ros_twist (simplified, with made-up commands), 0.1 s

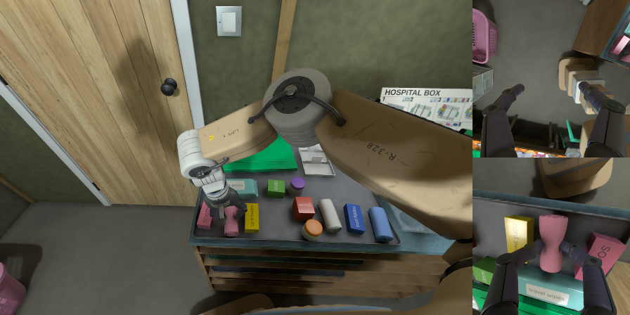R 373 -97 36, -6 -20 -98, 26 94 -21, 22, tips 0 -20 145, 0 18 146. L 368 351 384, 0 0 -100, 0 -100 0, 91, tips 0 54 146, 0 -53 147. Base. Head -18 46. Camera 97 -23 599, 66 -22 -72, -31 -95 0

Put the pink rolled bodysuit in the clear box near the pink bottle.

right_twist: {linear: {x: 0.005, y: -0.029, z: 0.090}, angular: {x: 0.00, y: 0.00, z: 0.05}}
right_gripper: {position: 0.006}
right_thumb: {thumb_x: 0.000, thumb_y: 0.000, thumb_z: 0.000}
right_index: {index_x: 0.000, index_y: 0.000, index_z: 0.000}
left_twist: {linear: {x: 0.000, y: 0.000, z: 0.000}, angular: {x: 0.00, y: 0.00, z: 0.00}}
left_gripper: {position: 0.092}
left_thumb: {thumb_x: 0.000, thumb_y: 0.000, thumb_z: 0.000}
left_index: {index_x: 0.000, index_y: 0.000, index_z: 0.000}
cmd_vel: {linear: {x: 0.000, y: 0.000}, angular: {z: 0.00}}
head: {pan: 0.00, tilt: 0.00}
